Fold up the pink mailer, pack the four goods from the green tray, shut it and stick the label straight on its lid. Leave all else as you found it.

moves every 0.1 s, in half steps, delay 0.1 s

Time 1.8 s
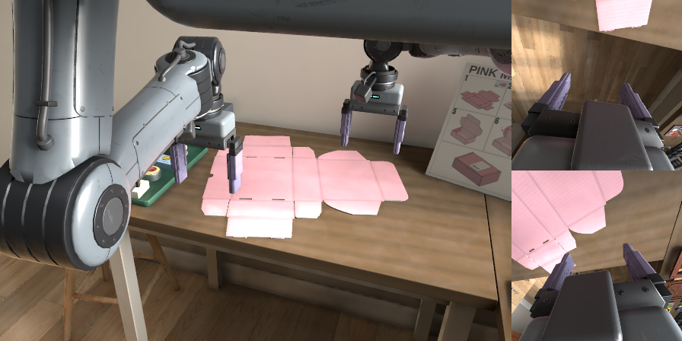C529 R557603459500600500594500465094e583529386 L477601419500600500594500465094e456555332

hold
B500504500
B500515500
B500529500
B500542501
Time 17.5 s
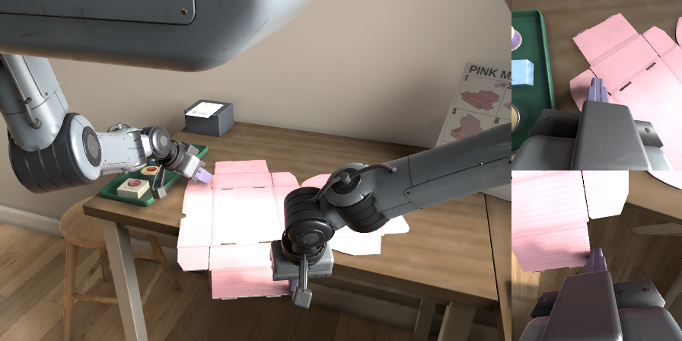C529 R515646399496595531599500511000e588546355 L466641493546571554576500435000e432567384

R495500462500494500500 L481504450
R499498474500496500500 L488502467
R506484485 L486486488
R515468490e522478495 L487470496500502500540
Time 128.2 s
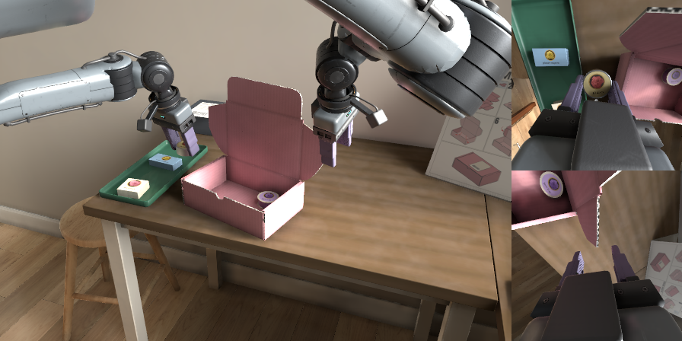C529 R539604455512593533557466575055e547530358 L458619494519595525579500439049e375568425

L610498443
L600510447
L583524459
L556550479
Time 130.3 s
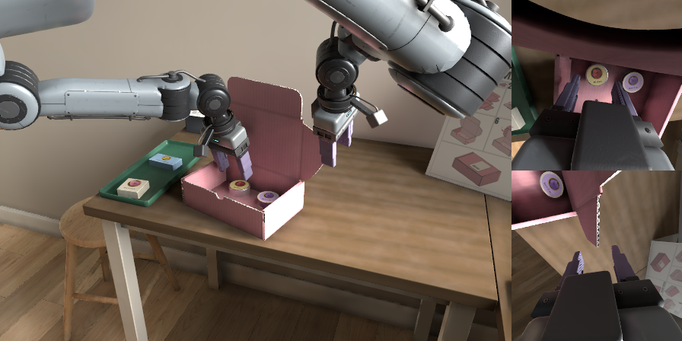C529 R539604454512593533557466575055e547530358 L485626481519595525579500439061e391565434

L406480538500498500500
L392496540500496500500
L386506525500488500500
L383510503500480502500e418502462
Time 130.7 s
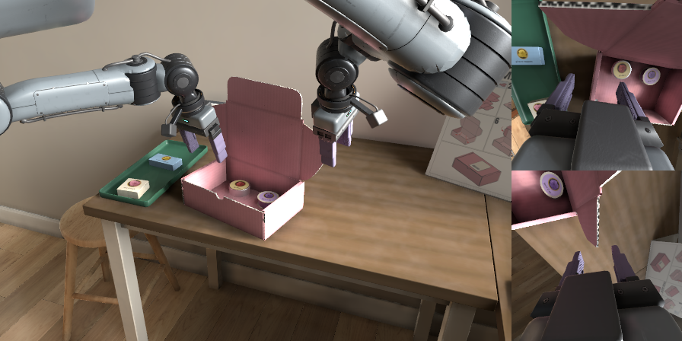C529 R539604455512593533557466575055e547530358 L466619488519595525580500440080e378567428

L383514481500472502500e408496461
L383516471500468500500e404490458
L389516466500468500500
L399514469500470500500
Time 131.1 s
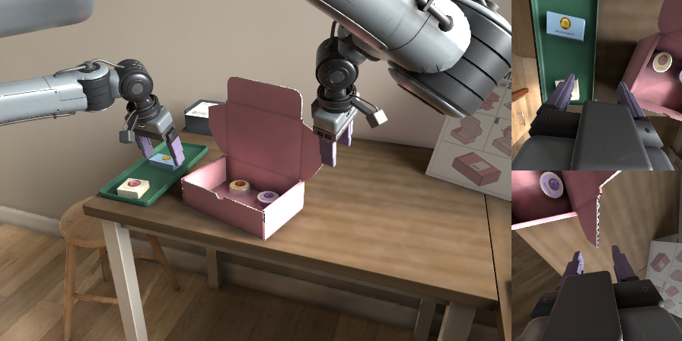C529 R539604455512593533557466575055e547530358 L444622486514595528589500454080e359567418

L424510478500476500500
L454506486500486502500
L479504493500494502500
hold
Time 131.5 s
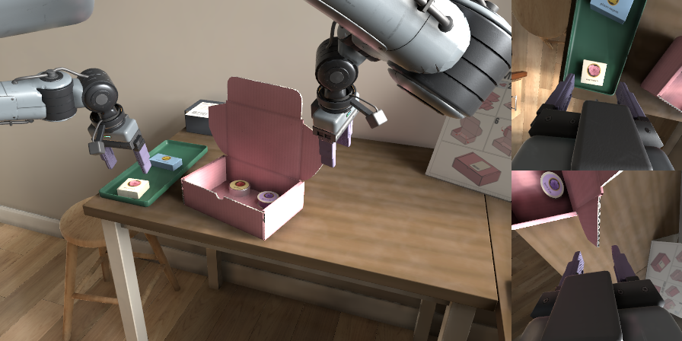C529 R539604454512593533557466575055e547530358 L423624480508595530596500474080e345563412

hold
hold
L501510504
L501524508
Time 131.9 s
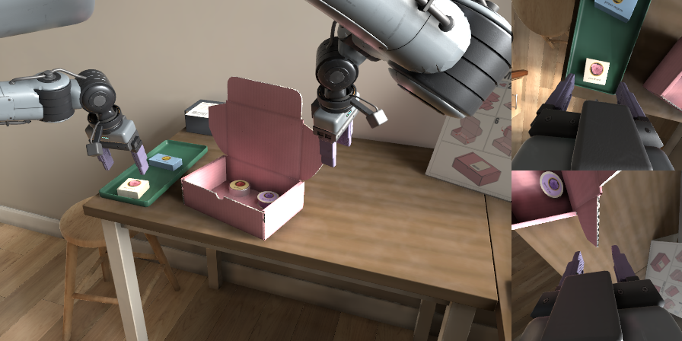C529 R539604455512593533557466575055e547530358 L422625480508595530597500474080e344563412

L502540512500502500500
L500554514
L499554510500502500500
L501546504
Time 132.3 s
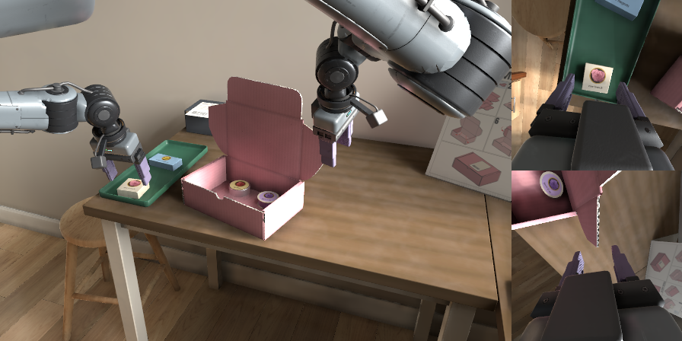C529 R539604455512593533557466575055e547530358 L422635482508595530596501473080e346563414

L500532500
L498520500
L500510500
hold
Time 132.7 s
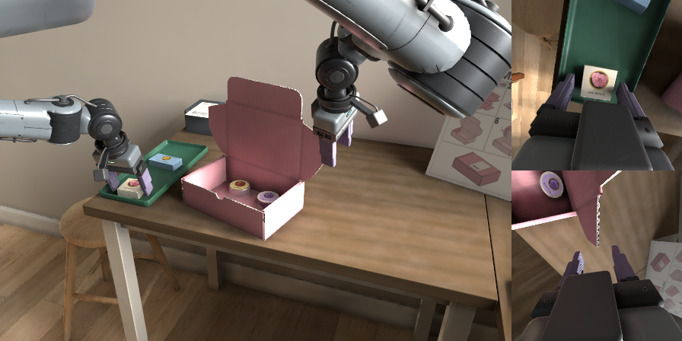C529 R539604455512593533557466575055e547530358 L422641483508595530596501473080e347564416

hold
L500500500500500498460
L500500500500500500460
L500500500500500500460
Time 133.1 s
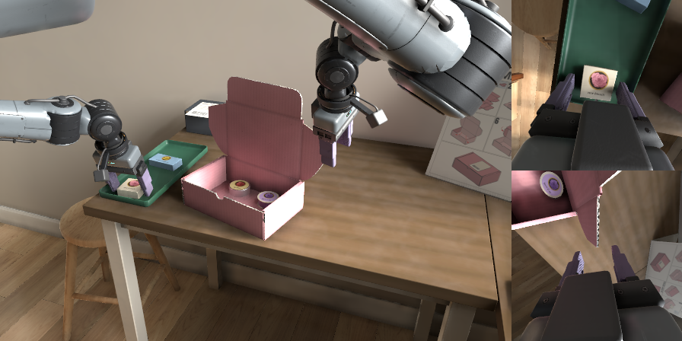C529 R539604455512593533557466575055e547530358 L423641483509595530596500473080e347564415

hold
L500500498500500500460
L500500498500500500460
L500500500500500500490
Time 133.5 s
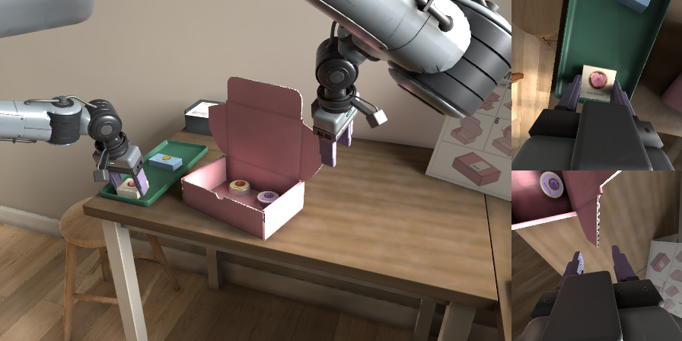C529 R539604455512593533557466575055e547530358 L423641483508595530596500473054e347564415

L500500500500500500490
L500500500500500500490
L500500500500500500490
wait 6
L504476499
L510452501500502500500
L533438508500512500500
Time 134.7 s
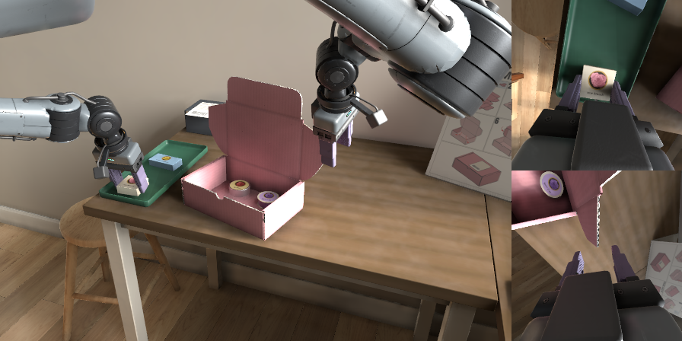C529 R539604454512593533557466575055e547530358 L423639483509595530596500473053e347564415

L563436516500522500500
L590440527500532500500
L605448529500538500500
L607460516500536500500
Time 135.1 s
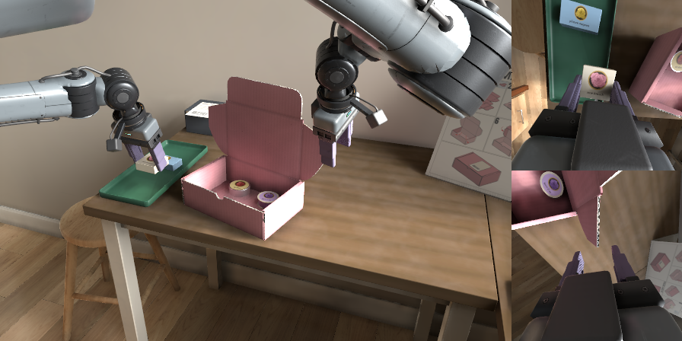C529 R539604454512593533557466575055e547530358 L438624487514595528589500455053e356566417

L604470497500528500500
L603482467500516500500
L601492442500506500500
L600498429
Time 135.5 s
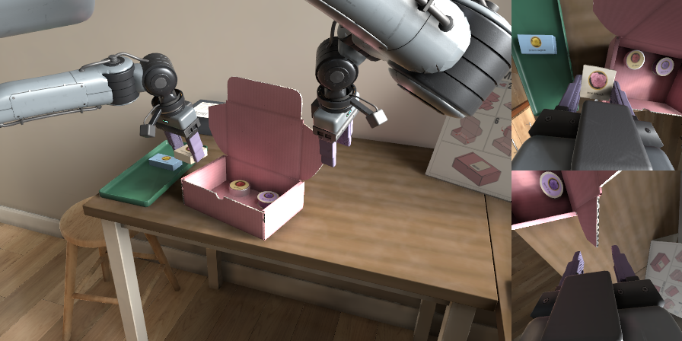C529 R539604455512593533557466575055e546530358 L462619483518595525580500440053e372568425

L599500425
L599502425
L597502425
L588510432
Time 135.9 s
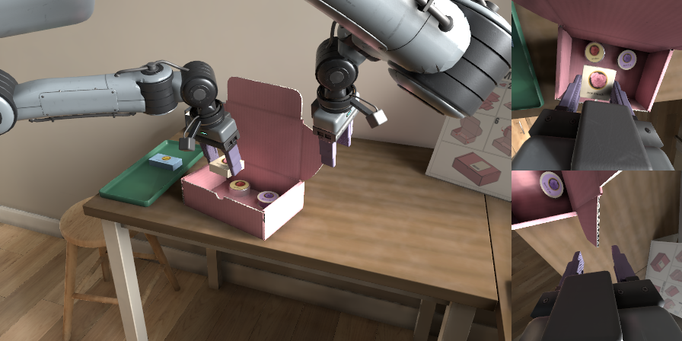C529 R539604455512593533557466575055e546530358 L484619467518595525580501440053e383566432

L573524442
L544550464
L518574486
L502578498
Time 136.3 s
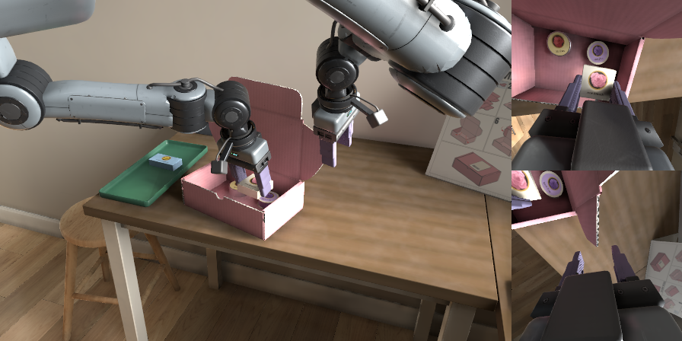C529 R540604454512593533557466575055e546530358 L497627456518595525580501440053e397564433

L498568500e510496501
L500548500
L498530502500502500512
L498514500
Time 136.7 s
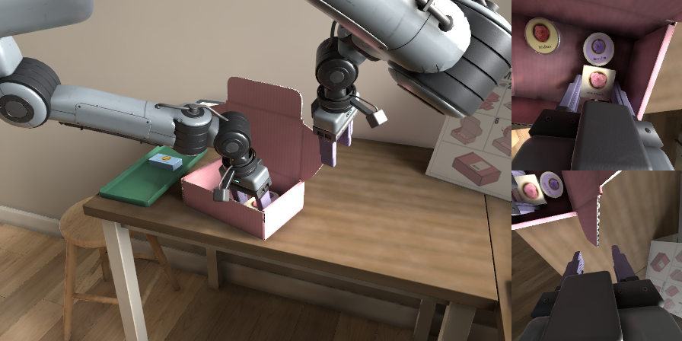C529 R539604455512593533557466575055e546530358 L497640456519595525580500440053e400563433

hold
hold
hold
hold
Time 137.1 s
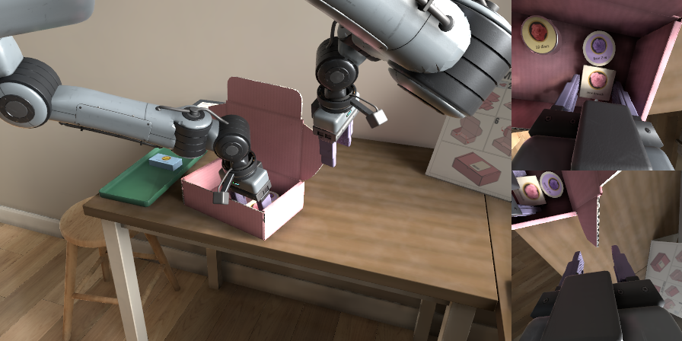C529 R539604455512593533557466575055e546530358 L497641456519595525579500439065e401563433

L500496500
L500476500
L500450500
L498422502
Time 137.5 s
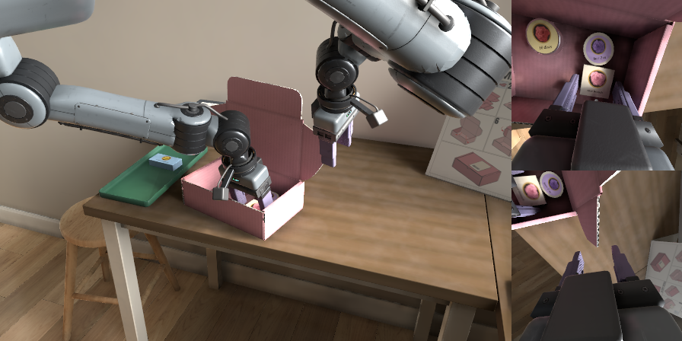C529 R539604454512593533557466575055e547530358 L497637456519595525579500439065e400563433

L491406507500500500527
L463426529
L432460551
L410486568
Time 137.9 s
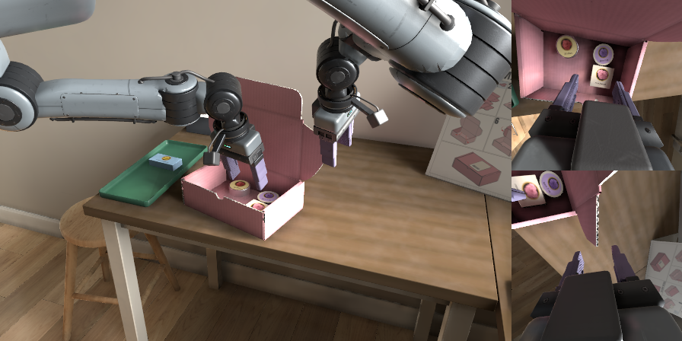C529 R540604454512593533557466575055e546530358 L492621461519595525579500439065e393564433

L403496575
L399500578
L397500580500498500500
L400502582500496500500
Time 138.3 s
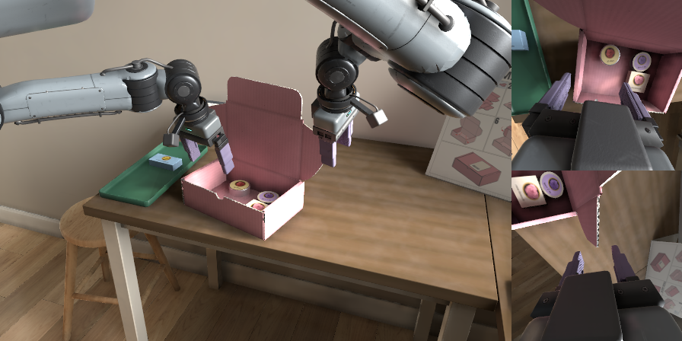C529 R539604455512593533557466575055e547530358 L470619477519595525579500439092e378567430

L406506585500494500500
L413510590500488502500
L420516595500484502500e496498513
L424516597500482500500
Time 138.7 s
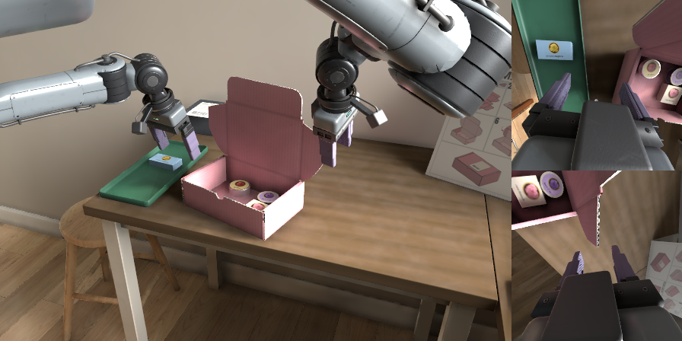C529 R539604454512593533557466575055e546530358 L450621496517595525583500444092e372568424

L429514590500482500500
L448512565500488500500
L469506540502492500500
L486504518
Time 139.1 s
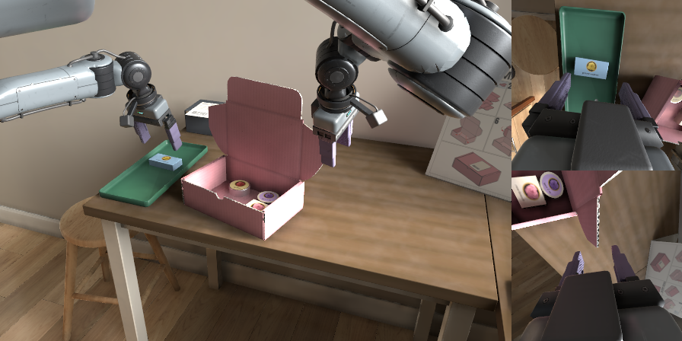C529 R539604455512593533557466575055e546530358 L436624513515595527589499454092e373567428

L495502505
hold
hold
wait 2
L502510504
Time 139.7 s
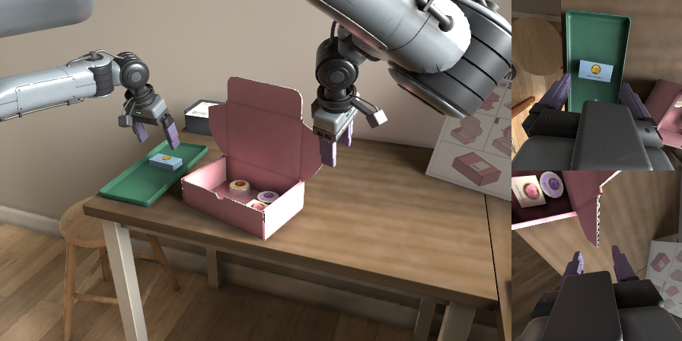C529 R539604455512593533557466575055e547530358 L435624515514595528589500455092e372567429

L503524510
L506540515
L506552517
L504552512
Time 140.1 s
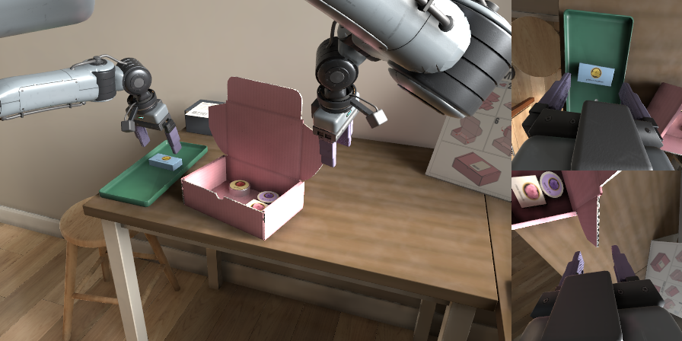C529 R539604455512593533557466575055e546530358 L436630517514595528589500455092e373566432

L503544506
L502534500
L500522500
hold
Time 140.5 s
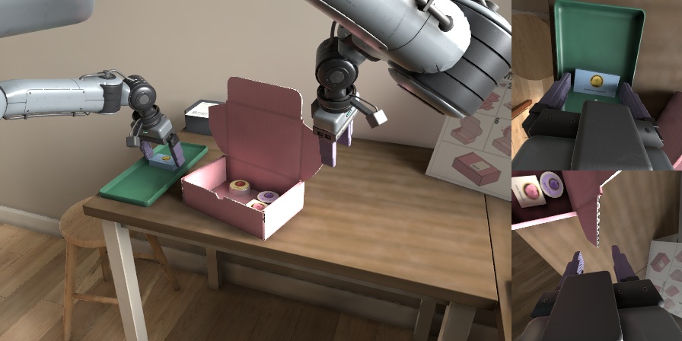C529 R539604455512593533557466575055e546530358 L437640518514595528589500455092e374565435

L500502500
L502500500500500500460
L500500500500500500460
L500500500500500500460
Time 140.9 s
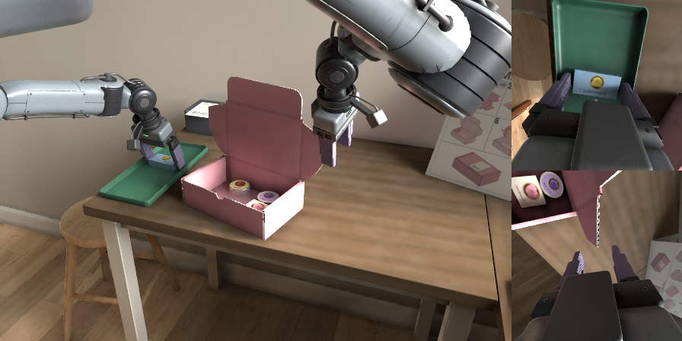C529 R539604455512593533557466575055e546530358 L436641518514595528589500455092e374565436

hold
L500500500500500500460
L500500500500500500490
L500500500500500500490
L500500500500500500490
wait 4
L504474498
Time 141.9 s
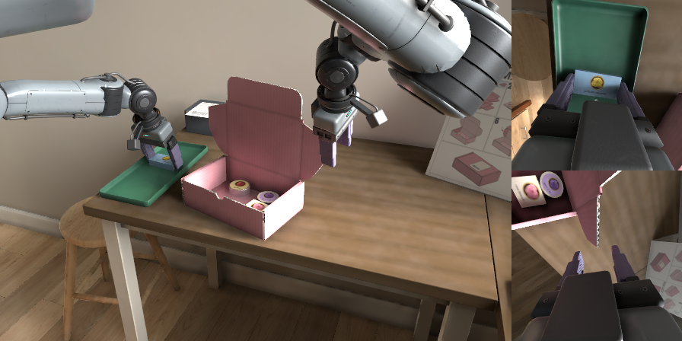C529 R539604455512593533557466575055e547530358 L436641518514595528589500455078e374565436

L509448491500502500500
L522436467500506500500
L536436437500512500500
L547444411498516502500
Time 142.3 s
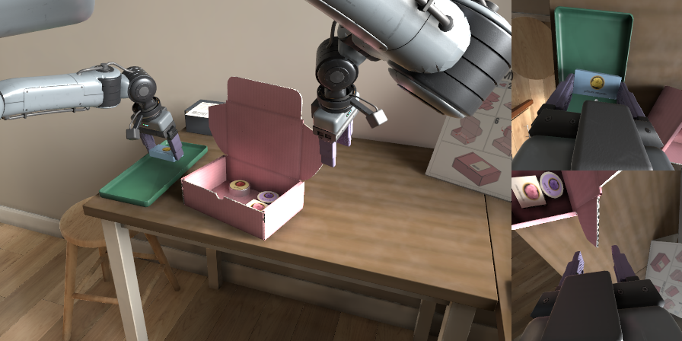C529 R539604455512593533557466575055e547530358 L439631515515595528588500453078e373566432

L553452398498518502500
L563462397500516500500
L572472402500514500500
L585484410
